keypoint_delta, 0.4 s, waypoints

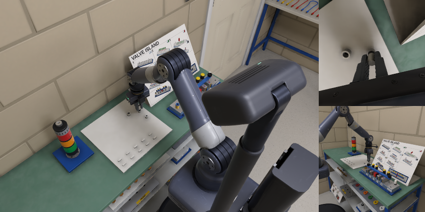R -105 1056 892, 1 100 1, 82 -1 57, 14. Base. Camera 1904, 0 76 65, 100 0 0

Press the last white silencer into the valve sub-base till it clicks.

R530426515513501508488501492 B500500500
